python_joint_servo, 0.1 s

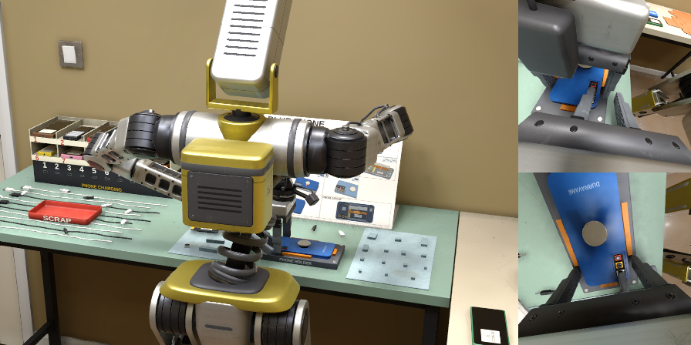R joints 89 19 -116 119 -104 68 -165, 293 -42 35, 0 -1 -100, -100 3 0, 92. L joints 60 46 -110 126 -132 15 -3, 244 -21 40, -2 -84 -54, -100 4 -3, 36. Torso joints 419. Base. Camera -1453 -405 871, 91 22 -34, 24 -97 1
right.servo_j([1.556, 0.329, -2.033, 2.083, -1.823, 1.180, -2.873])
right.gripper.move(0.092)
left.servo_j([1.040, 0.803, -1.912, 2.192, -2.303, 0.258, -0.061])
left.gripper.move(0.036)
torso.move(0.419)
base.move(0.000, 0.000, 0.000)

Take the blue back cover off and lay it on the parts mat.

right.servo_j([1.556, 0.331, -2.032, 2.081, -1.820, 1.179, -2.878])
left.servo_j([1.048, 0.788, -1.930, 2.171, -2.281, 0.280, -0.055])
torso.move(0.418)
